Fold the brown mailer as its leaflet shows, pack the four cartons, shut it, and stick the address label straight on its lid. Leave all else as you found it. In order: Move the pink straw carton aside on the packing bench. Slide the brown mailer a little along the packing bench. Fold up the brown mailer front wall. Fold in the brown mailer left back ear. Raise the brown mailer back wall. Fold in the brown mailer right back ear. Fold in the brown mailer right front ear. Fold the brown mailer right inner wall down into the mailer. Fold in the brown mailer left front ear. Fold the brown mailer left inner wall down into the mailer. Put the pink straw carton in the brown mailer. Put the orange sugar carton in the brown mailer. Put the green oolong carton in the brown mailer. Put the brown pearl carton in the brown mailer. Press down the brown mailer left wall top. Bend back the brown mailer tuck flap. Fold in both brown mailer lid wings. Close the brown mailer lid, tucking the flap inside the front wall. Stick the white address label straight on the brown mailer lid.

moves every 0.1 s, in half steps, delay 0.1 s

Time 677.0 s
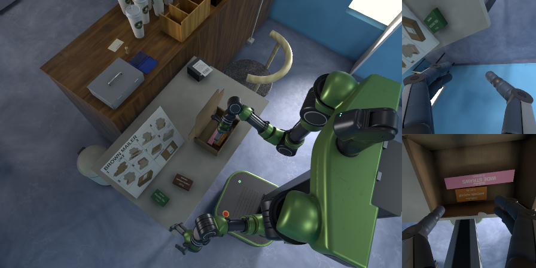C567 R544816386499600501556500583090t500446646i512554646m488553647e626790362 L487799252436576512525535410061t500540645i512461646m488461646e595788267

R427468423504502507500i500495500
R416486409506502510500t500503500i500496500m500496500
R410494404507502512500t500502500i500498500m500499500
R408498401507502512500t500506500i500496500m500496500
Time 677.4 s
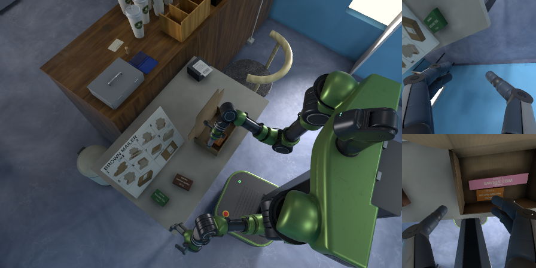C567 R531810373496600504557499582080t500451646i512548647m488549647e620791365 L486799252436576512525535410061t500540645i512461646m488461646e595788267

R406500401507502512500t500501500i500499500m500499500
R406500401505502512500t500504500i500496500m500496500
R406500401505502512500t500498500i500501500m500501500
R408500401505502512500i500501500m500501500
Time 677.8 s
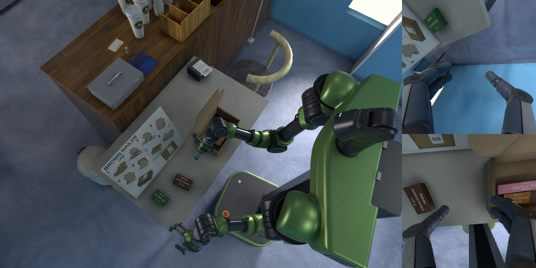C567 R515810356490599509558499581074t500454646i512546647m488546647e611790365 L486799252436576512525535410061t500540645i512461646m488461646e595788267

R408500401507502512500m500501500
R408498401507502512500
R406498401507502512500
R406498401507502512500
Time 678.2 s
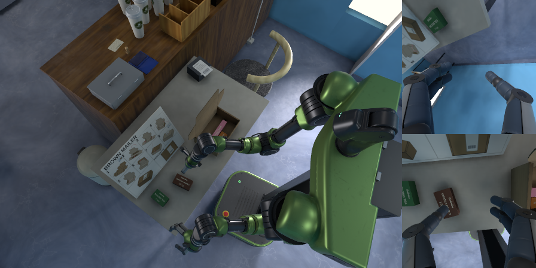C567 R498810339484598513559499580077t500452646i512547647m488547647e599787361 L486799252436576512525535410061t500540645i512461646m488461646e595788267

R406500401507502512500
R408500401507500512500
R408500403507502512500
R408500403507502512500
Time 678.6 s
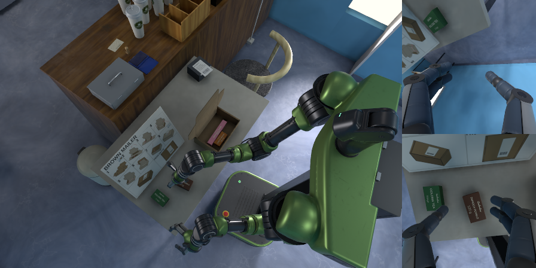C567 R482810322478596518560499580077t500452646i512547647m488547647e585782353 L486799252436576512525535410061t500540645i512461646m488461646e595788267

R409502405505502512500
R419514414505500512500
R432532430504500509500
R456568455502500507500
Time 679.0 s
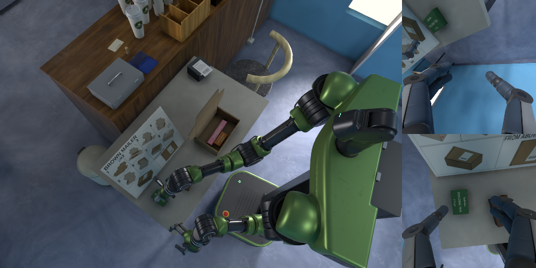C567 R466812306473594522561499579077t500452646i512547647m488547647e572773343 L486799252436576512525535410061t500540645i512461646m488461646e596788267

R477592477
R495580495
hold
hold
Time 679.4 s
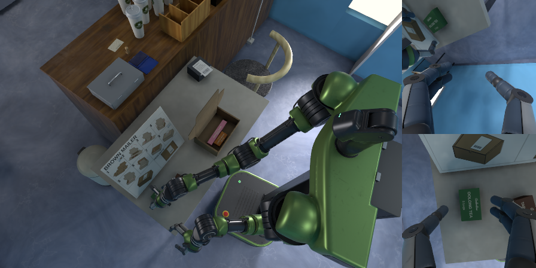C567 R461825301471593523561500579077t500452646i512547647m488547647e567768339 L486799252436576512525535410061t500540645i512461646m488461646e596788267

hold
hold
R501500502
hold
R501522502
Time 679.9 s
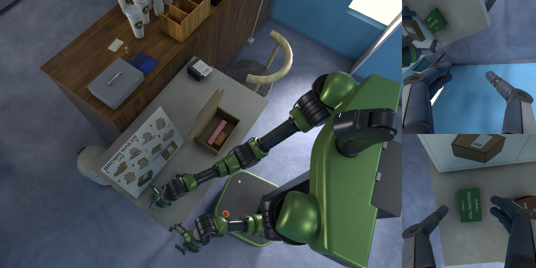C567 R461826301471593523561500579077t500452646i512547647m488547647e567768339 L486799252436576512525535410061t500540645i512461646m488461646e596788267

R502562501
R502584501
R502574501
R502546501
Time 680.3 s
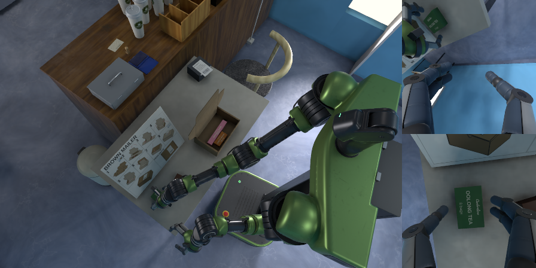C567 R461836301471593523561500579077t500452646i512547647m488547647e566767338 L486799252436576512525535410061t500540645i512461646m488461646e596788267

R502522501
hold
hold
Rt500504500i500495500m500495500
hold
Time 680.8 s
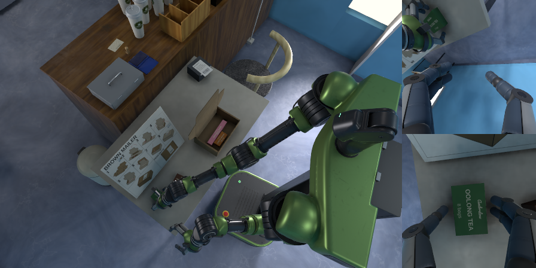C567 R461840301471593523561500579077t500452646i512547647m488547647e564766338 L486799252436576512525535410061t500540645i512461646m488461646e596788267

Rt500504500i500495500
Rt500504500i500495500m500495500
Rt500505500i500495500m500495500
Ri500495500m500495500
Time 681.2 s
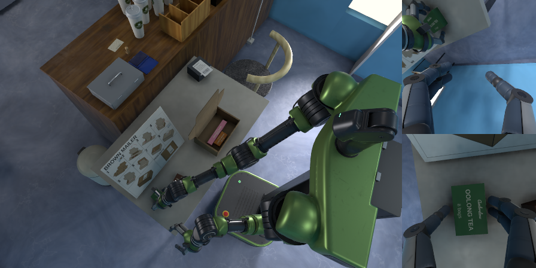C567 R461840301471593523561500579068t500457646i512542647m488542647e564766338 L486799252436576512525535410061t500540645i512461646m488461646e596788267

Rt500505500i500495500m500495500
Rt500505500i500495500m500495500
Rt500505500i500495500m500495500
Rt500505500i500495500m500495500
